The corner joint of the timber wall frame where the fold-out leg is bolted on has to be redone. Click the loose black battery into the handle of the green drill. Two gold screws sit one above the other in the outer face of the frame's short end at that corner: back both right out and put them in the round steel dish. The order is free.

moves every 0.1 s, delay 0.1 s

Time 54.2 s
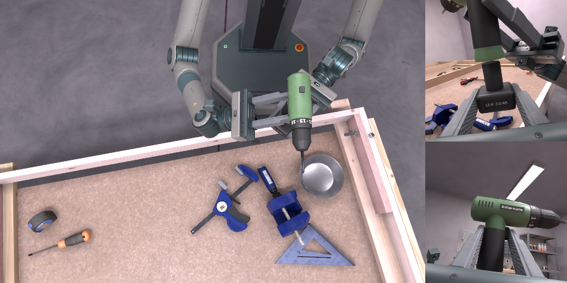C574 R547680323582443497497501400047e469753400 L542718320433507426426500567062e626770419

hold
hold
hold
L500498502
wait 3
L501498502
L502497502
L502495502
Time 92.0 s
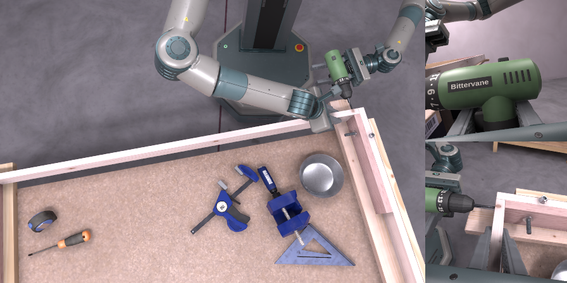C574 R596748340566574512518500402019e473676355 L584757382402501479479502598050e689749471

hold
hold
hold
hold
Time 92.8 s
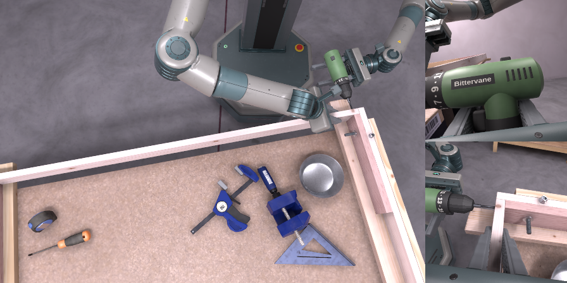C574 R596748340566574512518500402019e472676355 L584756380402501478478503598067e689749470

L500495496
hold
L500496496
hold
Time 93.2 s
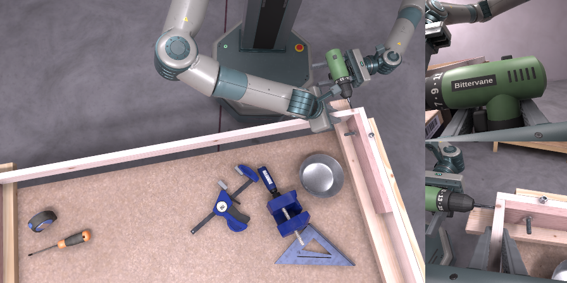C574 R596748340566574512518500402019e473676355 L584756381402499480480502598060e688750470

L500496496500504498505
hold
hold
L500496495501503498500
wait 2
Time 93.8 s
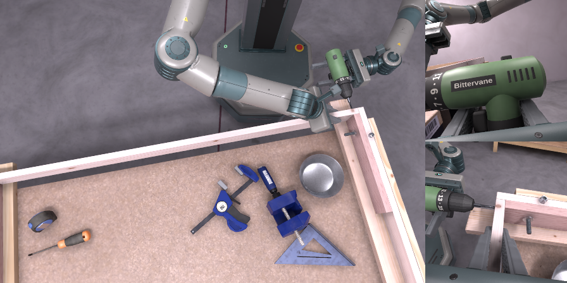C574 R596748340566574512518500402019e472676355 L584756381402499481480502598060e688750470

L501497495500503498490
hold
L501496494500504497460
L500496494501504497490
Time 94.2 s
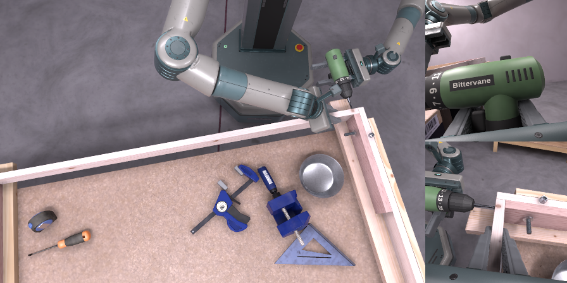C574 R596748340566574512518500402019e473676355 L584756382402498479479502598055e688751471

L501494492501504498490
L501495491500504499490
R498499508 L501495492500504499490
R498499510 L501495489500504499490
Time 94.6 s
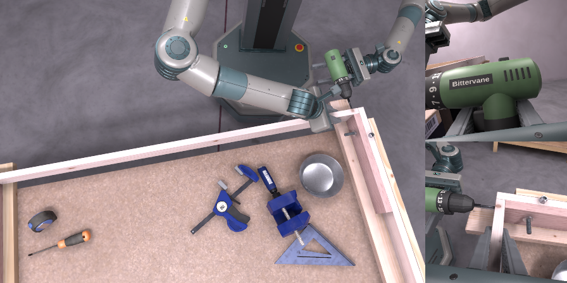C574 R596748340566574512518500402019e473676355 L584756382402500479479502598051e689750471

R498499512 L501495487500505500490
R497499514 L502494485500505500490
R497499516 L502494483
L503493483
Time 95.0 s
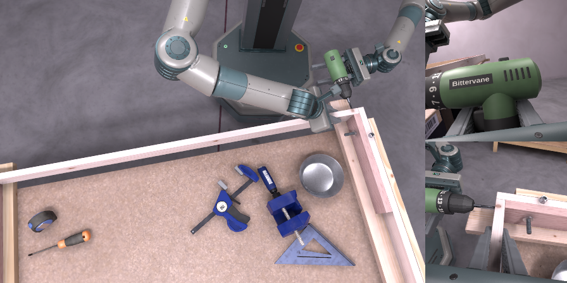C574 R596748340566574512518500402019e472676355 L584757382402501478478503598051e689749471

R497499517
L502494485501506499490
L502494486502506498460
L502494486502506498460
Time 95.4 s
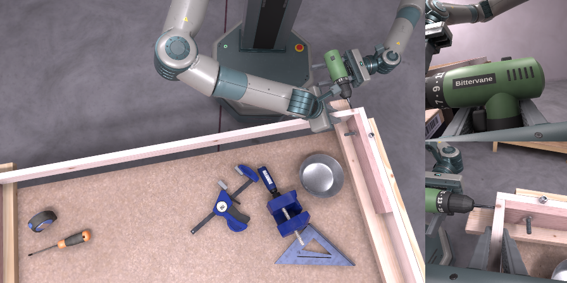C574 R596748340566574512518499402019e472676355 L584757381402499478478503597058e687751472

L502494487502506498460
hold
L502495487
hold
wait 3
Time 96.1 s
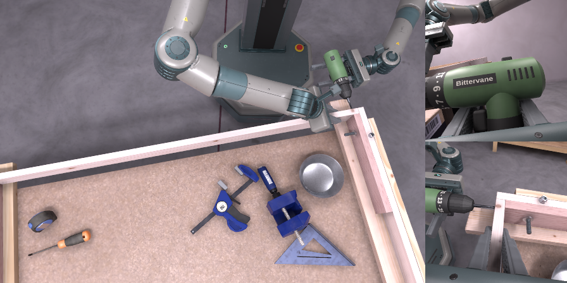C574 R596748340566574512518499402019e472676355 L584756381403498478478503597058e687751472

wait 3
R497499514 L502494490502506497507
R498499512 L502494492
R498499510 L501495495
R498499508 L500496499501506498490
R498499507 L500496498501505498494
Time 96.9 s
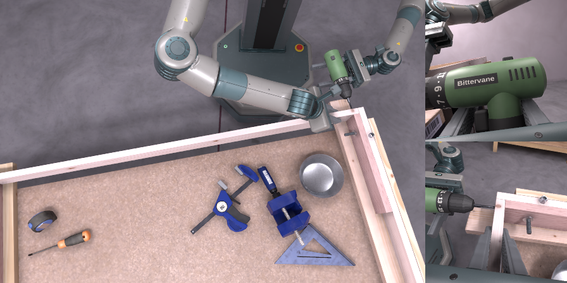C574 R596748340566574512518500402019e472676355 L584756381402499478478503598061e688751471

hold
hold
hold
L500496496501504498506
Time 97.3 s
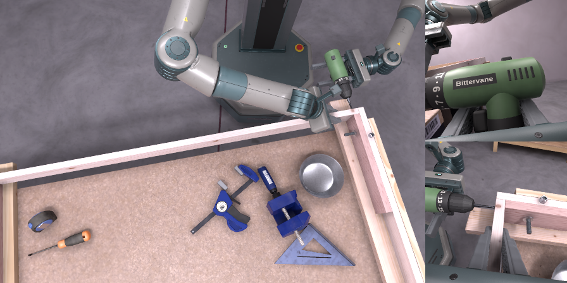C574 R596748340566574512518500402019e472676355 L584756381402498480480503598060e688751471

hold
hold
L499495496500504499500
L499494496500503501500
L498491495499503505500
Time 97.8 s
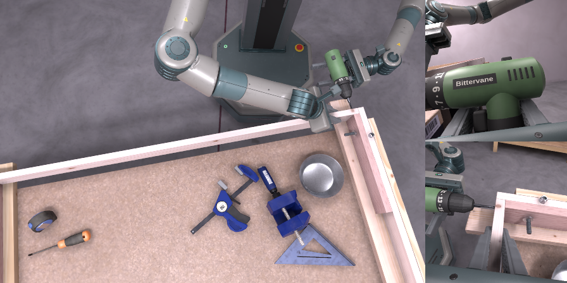C574 R596748340566574512518500402019e472676355 L584756381402497480480503598060e688751471

L497490495499503508500
L497488495498503510500
L497487495498503511500
L497487495497503512500
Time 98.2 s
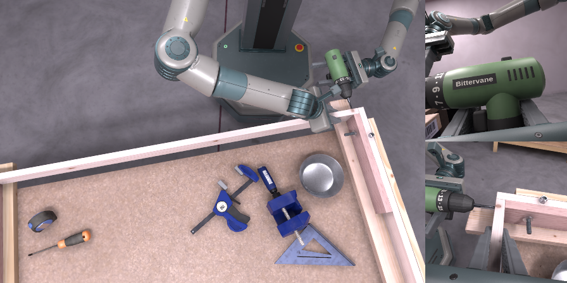C574 R596748340566574512518500402019e472676355 L583754381403485481480502598060e681755472

L497486495497503512500
L497487495497503511500
L498487495498503510500
L498489495498503507500
